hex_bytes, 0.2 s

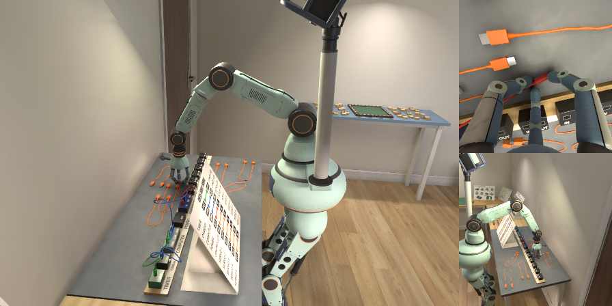R -213 824 1482, -1 99 12, 72 -8 69, 26, tips 0 -16 147, 28 16 146, -13 8 146. Base. Camera 843, 2 41 91, 100 -4 0

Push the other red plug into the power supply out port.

804808813800800800D1A800800800800800800800800800800800800
